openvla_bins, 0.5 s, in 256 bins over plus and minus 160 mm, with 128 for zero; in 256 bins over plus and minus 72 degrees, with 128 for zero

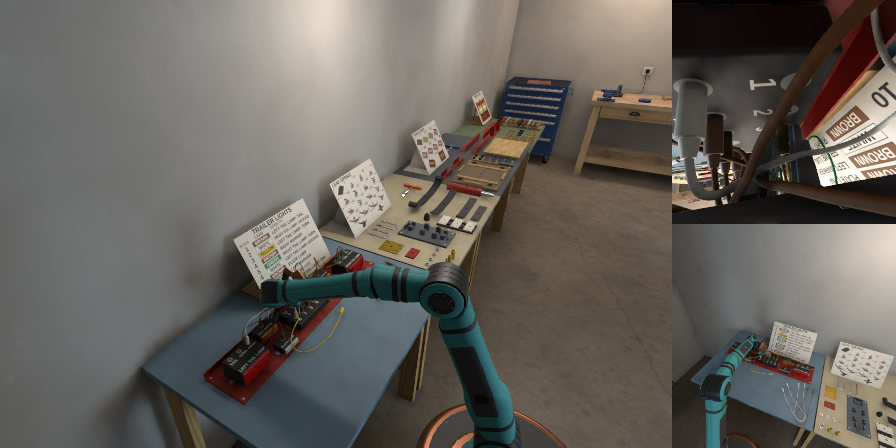R -154 286 1491, 22 26 94, -96 -12 26, 11. Base. Camera 1859, -1 -87 -49

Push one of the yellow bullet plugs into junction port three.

128 128 128 128 128 128 49 128 128 128
